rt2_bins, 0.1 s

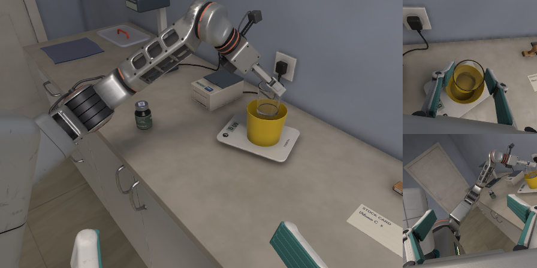R 326 -92 1323, 30 95 -7, 87 -31 -38, 144. L 860 269 1114, 67 -24 -71, -34 -94 0, 68. Camera 246 -198 1520, 49 62 -61, 78 -63 -1

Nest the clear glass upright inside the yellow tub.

0 128 128 128 128 128 128 0 128 128 116 128 128 128 153
